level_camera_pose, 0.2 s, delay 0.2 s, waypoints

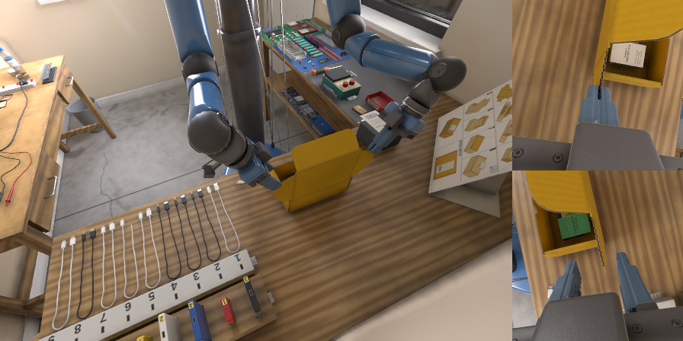R 7 468 349, 48 86 18, 31 3 -95, 44. L 306 502 461, -47 86 -18, -38 -1 92, 2. Base. Camera 688, -5 78 62, 100 6 0
R502617337548586518531503405044 L576626365453586482462499592002 B500500500

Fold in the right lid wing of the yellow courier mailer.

R506625339547587517532501405036 L576625365453586482462499593000
